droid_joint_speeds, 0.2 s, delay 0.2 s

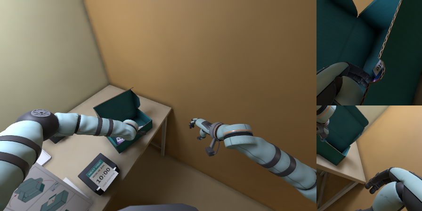R joints 20 54 -27 135 51 -78 60, 419 -181 980, 22 9 -97, 89 38 24, 43, tips 12 11 104, 18 67 106, 3 67 106. L joints 75 36 -103 88 67 -89 134, 507 176 820, -8 19 -98, -92 -40 0, 49, tips 13 -7 105, 18 -69 105, 3 -68 105. Torso joints 308. Base. Head -2 40. Camera 111 -4 1442, 72 -3 -69, -3 -100 0

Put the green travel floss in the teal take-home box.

[0.00, 0.00, 0.00, 0.00, 0.00, 0.00, 0.00, 0.46, 0.000, 0.000, 0.000, 0.000, 0.000, 0.000, 0.000, 0.000, 0.000, 0.00, 0.00, 0.00, 0.00, 0.00, 0.00, 0.00, 0.18, 0.000, 0.000, 0.000, 0.000, 0.000, 0.000, 0.000, 0.000, 0.000, 0.000, 0.000, 0.000, 0.00, 0.00, 0.00]
